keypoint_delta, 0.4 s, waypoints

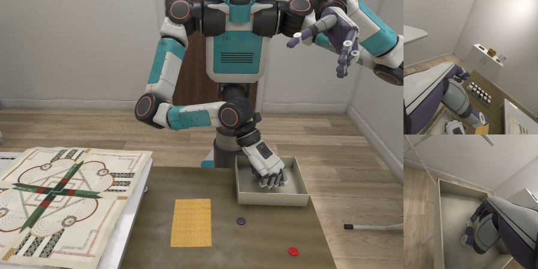R 171 533 572, 0 100 0, 73 0 -69, 1, tips 18 32 104, 18 63 104, 7 33 77, -8 29 70, -17 31 62. L 229 169 565, -74 42 -53, -63 -13 77, 93, tips 15 10 122, 21 -103 119, 4 -105 123, -13 -106 119, -28 -101 98. Camera 1273, -1 54 84, 100 1 0

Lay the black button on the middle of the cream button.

R500500500497500503503500497t500498500i500502500m500502507r500502505l499501504 L500500500
